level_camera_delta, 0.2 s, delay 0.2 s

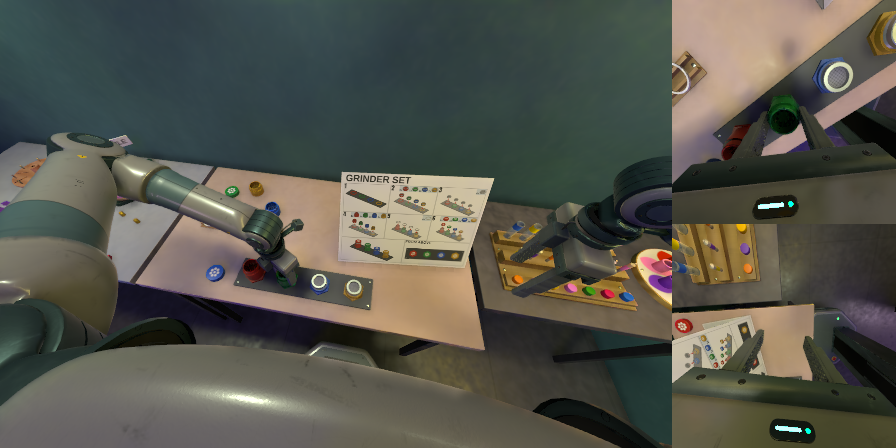R 403 465 191, 0 100 0, -38 0 -93, 74. L -161 668 272, 0 100 0, 78 0 -63, 55. Base. Head 10 55. Camera 1517, 0 82 57, 100 0 0

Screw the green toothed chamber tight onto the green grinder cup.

R500500500 L502501501500585500494 B500500500
